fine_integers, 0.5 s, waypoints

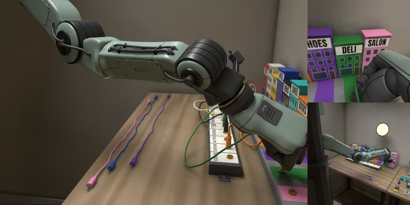R 491 -690 65, 48 21 -85, 36 -93 -3, 0, tips 20 43 149, 22 68 151, 8 54 76, -13 52 68. Base. Camera 12 -1022 330, 46 84 -28, 88 -48 -1
49083,-68979,6550,-28608,-5210,-7997,0,1966,4311,14889,2153,6797,15107,812,5374,7624,-1335,5192,6757,0,0,0

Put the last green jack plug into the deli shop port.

49038,-68951,6104,-28703,-5268,-7989,0,2058,5111,14689,2334,5681,14757,812,5374,7681,-1373,5130,6769,3,0,2
